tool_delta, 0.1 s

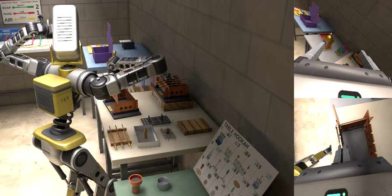R -216 723 1757, -17 88 44, 93 0 36, 3. L -491 405 1865, 63 23 74, 77 -29 -56, 110. Base. Camera 1705, 0 41 91, 100 1 0

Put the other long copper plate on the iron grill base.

R497500504500500500497 L500500500 B500500500
